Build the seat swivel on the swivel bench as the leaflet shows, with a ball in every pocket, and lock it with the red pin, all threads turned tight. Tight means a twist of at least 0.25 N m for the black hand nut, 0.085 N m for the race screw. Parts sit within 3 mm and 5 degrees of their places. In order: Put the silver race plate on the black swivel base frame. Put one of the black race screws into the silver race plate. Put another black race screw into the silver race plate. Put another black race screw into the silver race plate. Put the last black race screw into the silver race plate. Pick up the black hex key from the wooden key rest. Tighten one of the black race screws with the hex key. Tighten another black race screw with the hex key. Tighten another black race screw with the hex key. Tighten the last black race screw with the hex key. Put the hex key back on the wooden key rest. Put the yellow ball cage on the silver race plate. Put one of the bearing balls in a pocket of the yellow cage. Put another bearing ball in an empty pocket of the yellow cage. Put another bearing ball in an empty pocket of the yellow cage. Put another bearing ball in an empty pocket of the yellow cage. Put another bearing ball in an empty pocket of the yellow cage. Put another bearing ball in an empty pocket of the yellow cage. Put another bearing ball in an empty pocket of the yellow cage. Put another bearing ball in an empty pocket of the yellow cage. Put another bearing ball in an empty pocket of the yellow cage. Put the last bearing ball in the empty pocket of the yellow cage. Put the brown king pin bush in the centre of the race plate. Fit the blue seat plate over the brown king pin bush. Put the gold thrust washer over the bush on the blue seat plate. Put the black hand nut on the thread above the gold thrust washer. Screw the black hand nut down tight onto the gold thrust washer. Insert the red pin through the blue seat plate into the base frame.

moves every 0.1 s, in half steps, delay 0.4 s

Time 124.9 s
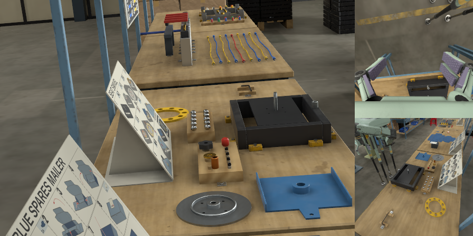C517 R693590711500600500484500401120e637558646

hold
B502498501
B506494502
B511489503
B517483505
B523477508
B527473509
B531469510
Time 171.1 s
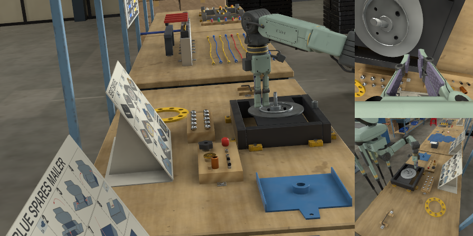C517 R551628668500600500529500404020e615583607

R447514391497458500500
R447514394499460501500
R446514393497460503500
R452512404499464501500
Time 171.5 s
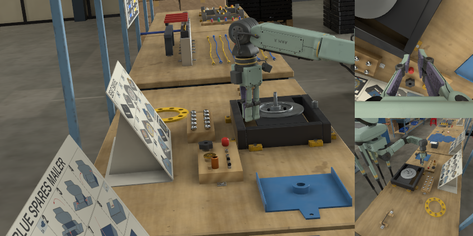C517 R540631645501600501557500418020e619585605

R457514416497468500500
R471520445497478500500
R484524473
R495516493497498503500
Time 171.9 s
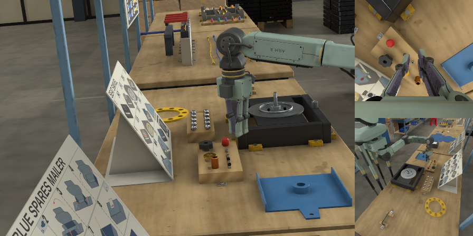C517 R529633622500600501579500438020e616587606

hold
R499500501
hold
hold
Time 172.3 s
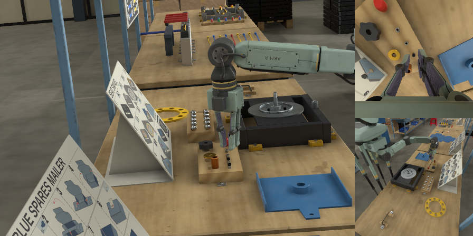C517 R525637614501600501585500447020e614589607

hold
R500508500
R500516500
R500524500
R501528501
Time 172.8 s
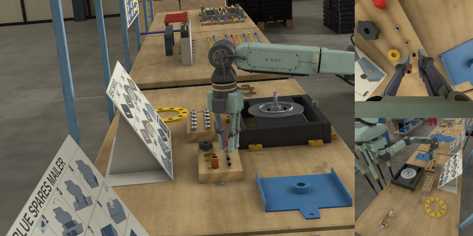C517 R525638614500600500585500447020e614589607

R501528501
R500520500
R500510500
R500502500500500500480
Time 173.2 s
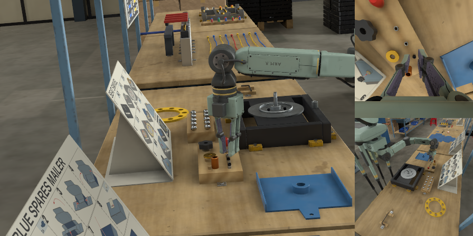C517 R525642614500600500585500447020e614591606

R500500500
hold
hold
hold
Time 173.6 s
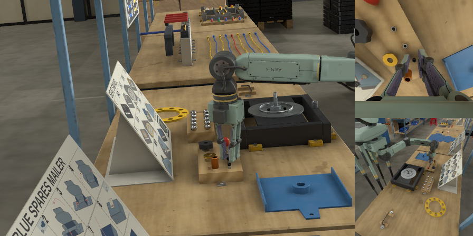C517 R525645614500600500585500447019e614592606

hold
hold
hold
R500498500
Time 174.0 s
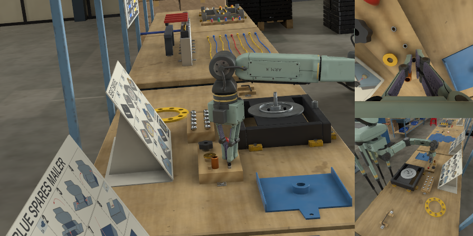C517 R525645614500600500585500447008e614592606

R500484500
R500470503500498500500
R506458514500490500500
R513452530500478500500
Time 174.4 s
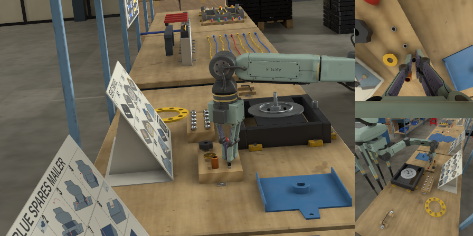C517 R525645614500600500585500447008e614592606

R526458564500458500500
R539470591501440499500
R546476608501428499500
R547474612501424499500
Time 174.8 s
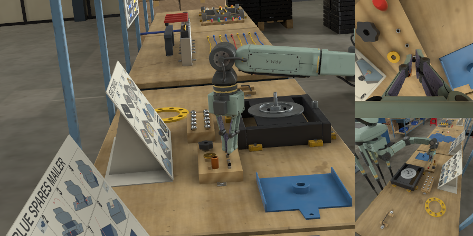C517 R527635619499600499591500458008e615588606

R548474615503422500500
R546474614503424500500
R549472616503422500500
R548474615501422499500e484470518
